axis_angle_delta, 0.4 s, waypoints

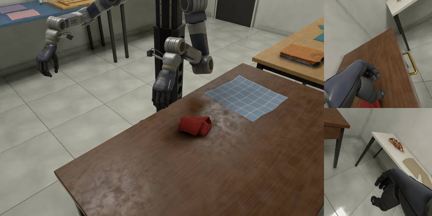R 465 -382 253, 0 0 -100, 100 0 0, 28, tips 15 25 124, 21 69 125, 4 68 125, -12 69 122, -28 71 109. L 460 217 243, -1 0 -100, -100 0 1, 31, tips 15 -24 125, 21 -70 126, 4 -70 126, -13 -70 122, -27 -72 109. Base. Camera 1221 596 835, -72 -35 -59, -43 90 -1

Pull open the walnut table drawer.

right position: 0.1 0.7 -0.3; rotation: 0.38 -0.22 0.90 1.1; gripper: 3.2; thumb: 0.0 -0.3 0.0; index: 0.0 0.3 0.0; middle: 0.0 0.3 0.0; ring: 0.0 0.3 0.0; little: 0.0 0.3 0.0
left position: 0.0 0.0 0.0; rotation: -0.29 0.07 -0.96 0.1; gripper: 3.1; thumb: 0.0 0.0 0.0; index: 0.0 0.0 0.0; middle: 0.0 0.0 0.0; ring: 0.0 0.0 0.0; little: 0.0 0.0 0.0
base: 0.0 0.0 0.0
